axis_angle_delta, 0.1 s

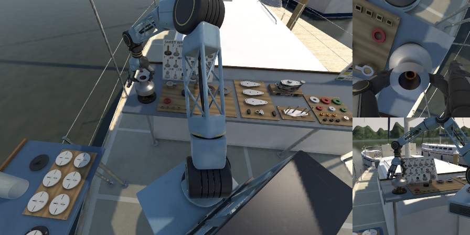R 788 -97 152, 0 0 -100, 34 94 0, 54, tips 0 -43 171, 30 102 174, 0 34 165, -30 95 176. Base. Camera 3 161 770, 50 -34 -79, -56 -83 0

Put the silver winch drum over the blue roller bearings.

position: 0.0 0.0 -1.3; rotation: -0.16 -0.99 -0.05 0.2; gripper: 3.9; thumb: 0.0 1.8 -0.5; index: 0.0 0.6 -0.4; middle: 0.0 -2.4 -1.0; ring: 0.0 0.0 0.0
base: 0.0 0.0 0.0
